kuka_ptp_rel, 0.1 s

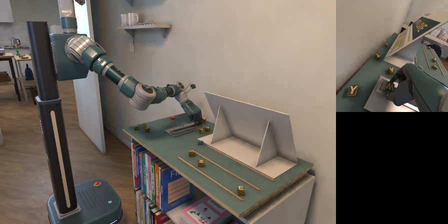R joints 37 44 -47 83 15 -91 125, 589 -373 91, 30 -1 -95, -4 -100 -1, 12, tips 15 27 124, 16 63 126, 6 45 63, -10 42 56, -22 41 51. Torso joints 654. Base. Camera -264 -1264 569, 56 77 -32, 81 -59 -1

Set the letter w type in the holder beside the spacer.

PTP_REL {A1 -0.03, A2 -0.26, A3 -0.34, A4 -0.17, A5 -0.72, A6 -0.09, A7 0.26}
GRIP(0.0)
